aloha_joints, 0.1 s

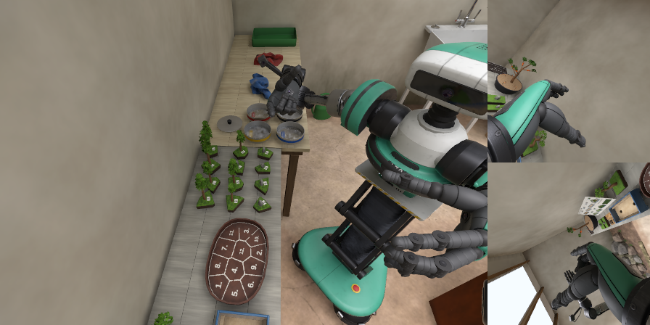R joints 18 69 24 133 -87 35 -19, 414 -209 673, 36 66 66, 76 20 -62, 72, tips 15 -12 123, 15 106 124, 6 44 74, -10 40 66, -21 39 60. L joints 74 31 -18 115 34 -76 109, 524 131 722, 61 -79 -2, -79 -60 -13, 96, tips 15 12 123, 21 -106 124, 4 -106 125, -13 -107 122, -28 -104 102. Torso joints 335. Base. Camera 763 171 1001, -34 -58 -74, -83 56 -5
[1.293, 0.535, -0.315, 2.002, 0.591, -1.325, 1.897, 1.00, 0.015, 0.012, 0.123, 0.021, -0.106, 0.124, 0.004, -0.106, 0.125, -0.013, -0.107, 0.122, -0.028, -0.104, 0.102, 0.317, 1.198, 0.421, 2.322, -1.515, 0.610, -0.328, 0.75, 0.015, -0.012, 0.123, 0.015, 0.106, 0.124, 0.006, 0.044, 0.074, -0.010, 0.040, 0.066, -0.021, 0.039, 0.060, 0.335, 0.000, 0.000, 0.000]

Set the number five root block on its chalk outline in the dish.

[1.285, 0.537, -0.314, 2.007, 0.589, -1.322, 1.899, 1.00, 0.015, 0.012, 0.123, 0.021, -0.106, 0.124, 0.004, -0.106, 0.125, -0.013, -0.107, 0.122, -0.028, -0.104, 0.102, 0.205, 1.156, 0.478, 2.322, -1.250, 0.395, -0.086, 0.74, 0.015, -0.012, 0.123, 0.016, 0.106, 0.124, 0.006, 0.044, 0.074, -0.010, 0.040, 0.066, -0.021, 0.039, 0.060, 0.337, 0.000, 0.000, 0.000]
